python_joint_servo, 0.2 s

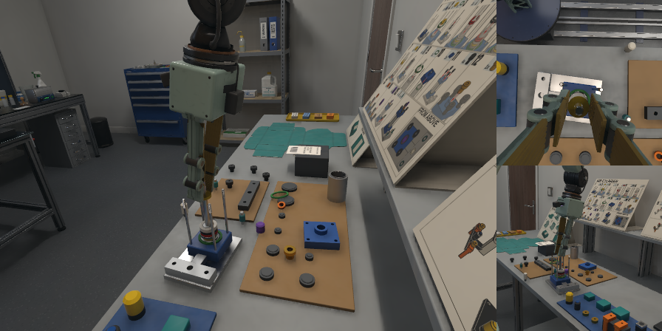R joints -10 31 113 9 47 30, 642 148 977, -19 9 -98, 45 89 -1, 31. Torso joints 99. Camera 707 -368 1248, 6 91 -42, 99 -9 -5
arm.servo_j([-0.173, 0.540, 1.970, 0.165, 0.812, 0.516])
arm.gripper.move(0.031)
torso.move(0.099)

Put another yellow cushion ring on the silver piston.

arm.servo_j([-0.173, 0.580, 1.995, 0.177, 0.742, 0.500])
arm.gripper.move(0.022)
